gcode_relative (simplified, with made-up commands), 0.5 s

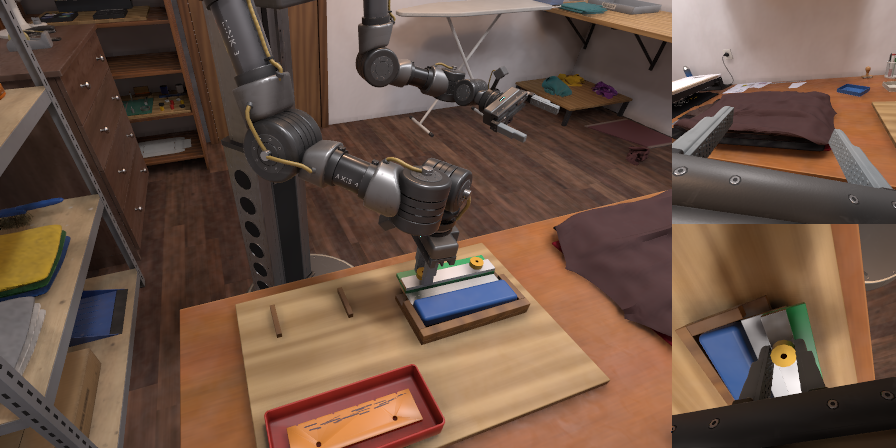R 451 -187 819, 0 0 -100, -70 71 0, 25. L 529 295 968, 93 -36 -7, -36 -86 -37, 110. Base. Camera 580 -706 1364, -42 65 -64, 84 54 0

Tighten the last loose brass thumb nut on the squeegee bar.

T1 G91 G1 X0.5 Y-0.8 Z-0.1 A0.1 B0.1 C-63.8 S13.8
